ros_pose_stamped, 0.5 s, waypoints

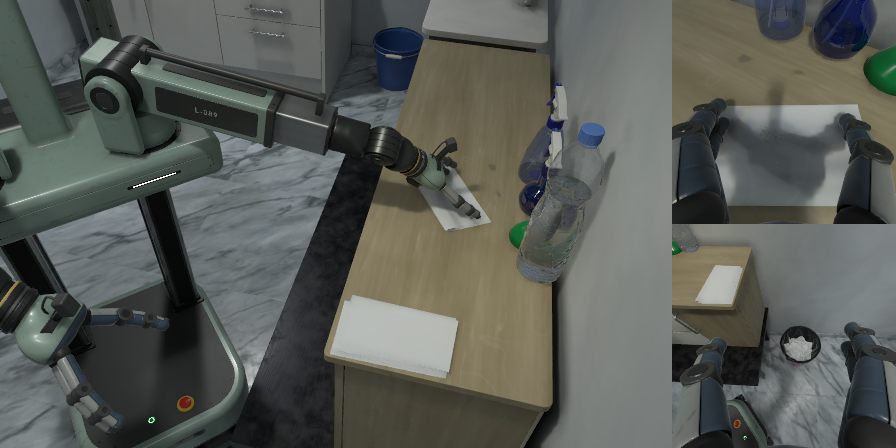R 610 0 1101, 53 60 -60, 76 -65 3, 126, tips 0 -75 146, 12 74 147, -12 74 147. L 425 716 948, 17 75 -64, 96 -27 -6, 124, tips 0 72 146, 12 -70 147, -12 -70 147. Camera 1062 33 1749, -60 36 -71, 50 86 1
right_pose: {position: {x: 0.6104, y: -0.0002, z: 1.1008}, orientation: {x: -0.810, y: -0.381, z: -0.410, w: 0.177}}
right_gripper: {position: 0.1261}
right_thumb: {thumb_x: 0.0000, thumb_y: -0.0749, thumb_z: 0.1456}
right_index: {index_x: 0.0115, index_y: 0.0736, index_z: 0.1467}
right_middle: {middle_x: -0.0115, middle_y: 0.0736, middle_z: 0.1467}
left_pose: {position: {x: 0.4253, y: 0.7159, z: 0.9475}, orientation: {x: -0.729, y: -0.539, z: -0.320, w: 0.275}}
left_gripper: {position: 0.1245}
left_thumb: {thumb_x: 0.0000, thumb_y: 0.0715, thumb_z: 0.1455}
left_index: {index_x: 0.0115, index_y: -0.0701, index_z: 0.1466}
left_middle: {middle_x: -0.0115, middle_y: -0.0701, middle_z: 0.1468}

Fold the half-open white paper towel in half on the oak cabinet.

right_pose: {position: {x: 0.6105, y: 0.0006, z: 1.1007}, orientation: {x: -0.810, y: -0.381, z: -0.410, w: 0.176}}
left_pose: {position: {x: 0.4171, y: 0.7226, z: 0.9420}, orientation: {x: -0.730, y: -0.540, z: -0.317, w: 0.274}}
left_gripper: {position: 0.1211}
left_thumb: {thumb_x: 0.0000, thumb_y: 0.0666, thumb_z: 0.1466}
left_index: {index_x: 0.0115, index_y: -0.0704, index_z: 0.1465}
left_middle: {middle_x: -0.0115, middle_y: -0.0722, middle_z: 0.1463}
